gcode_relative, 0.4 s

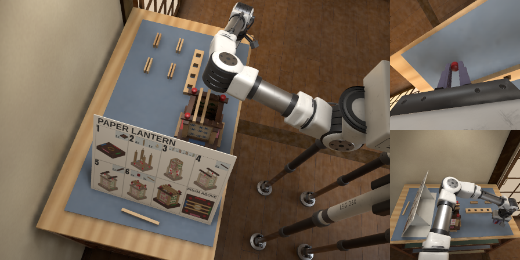R 565 -407 867, 0 -1 -100, 25 97 -1, 17. Base. Camera 622 453 1852, 1 -44 -90, -97 -21 10

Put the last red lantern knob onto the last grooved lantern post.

G91 G1 X-0.1 Y74.9 Z61.0 A0.1 B-0.1 C2.9 S0.0
